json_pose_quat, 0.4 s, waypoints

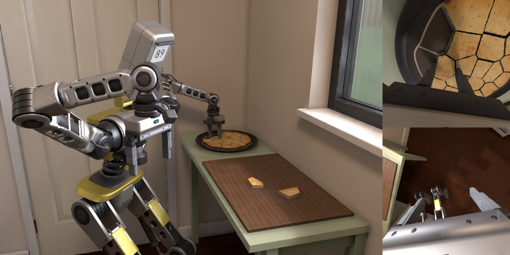R 358 -345 317, 0 0 -100, -13 -99 0, 110. L 78 646 28, 8 0 -100, 99 -9 8, 46. Base. Camera 815 -972 650, -46 84 -31, 88 47 -2
{"right": {"position": [0.358, -0.345, 0.317], "rotation": [0.001, -0.998, 0.063, 0.001], "gripper": 0.110}, "left": {"position": [0.078, 0.646, 0.028], "rotation": [0.030, 0.736, 0.676, 0.029], "gripper": 0.046}, "base": [0.000, 0.000, 0.000]}

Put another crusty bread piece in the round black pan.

{"left": {"gripper": 0.061}}
